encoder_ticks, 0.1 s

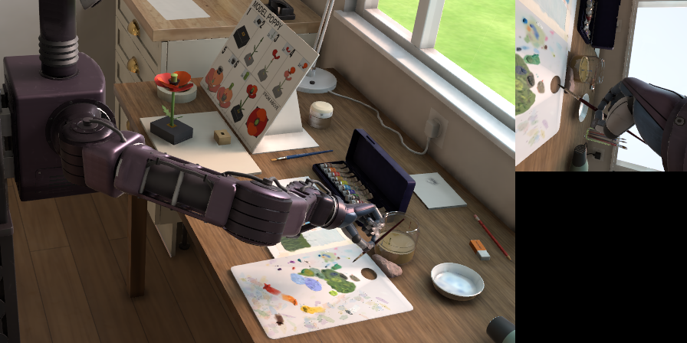R joints 94 54 -119 106 8 -51 45, 606 -255 108, 55 -54 -63, 77 63 13, 0, tips 15 31 91, 16 45 91, 6 37 58, -8 35 51, -18 34 46. Torso joints 572. Base. Camera -155 -1288 992, 37 78 -51, 92 -37 10
3119,2657,692,3253,2137,1472,2563,0,15,31,91,16,45,91,6,37,58,-8,35,51,-18,34,46,572,0,0,2048

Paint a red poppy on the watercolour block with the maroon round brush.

3146,2759,664,3375,2161,1534,2489,0,15,33,89,17,42,90,5,37,58,-8,35,51,-18,34,46,572,0,0,2048
